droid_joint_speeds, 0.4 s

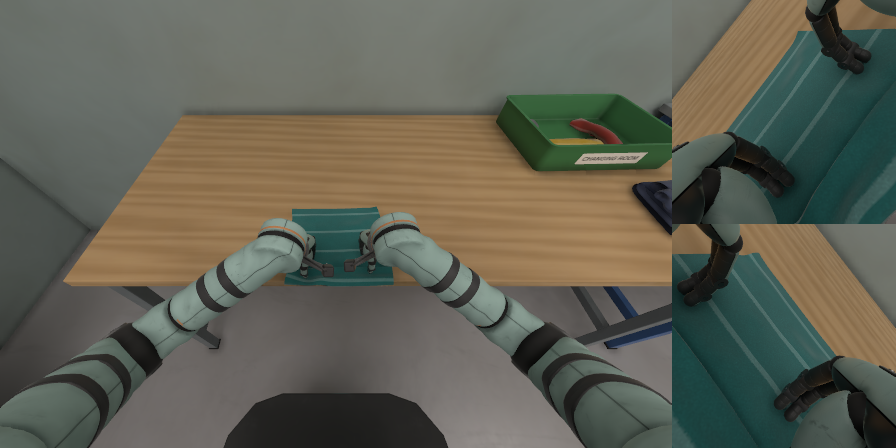R joints 38 25 -39 114 58 -118 87, 455 -74 21, -12 -2 -99, 98 15 -12, 40, tips 13 13 105, 18 66 105, 3 66 105. L joints 38 24 -41 115 58 -120 91, 445 65 18, -12 2 -99, -98 13 12, 40, tips 13 -13 104, 18 -65 106, 3 -66 105. Torso joints 224. Base. Head 0 43. Camera 152 0 541, 62 0 -78, 0 -100 0

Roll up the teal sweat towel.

[0.00, 0.00, 0.00, 0.00, 0.00, 0.00, 0.00, 0.50, 0.000, 0.000, 0.000, 0.000, 0.000, 0.000, 0.000, 0.000, 0.000, 0.06, -0.01, 0.05, 0.09, 0.02, -0.10, 0.05, 0.41, 0.000, 0.005, 0.001, 0.000, -0.005, 0.000, 0.000, -0.005, 0.000, 0.000, 0.000, 0.000, 0.000, 0.00, 0.00]
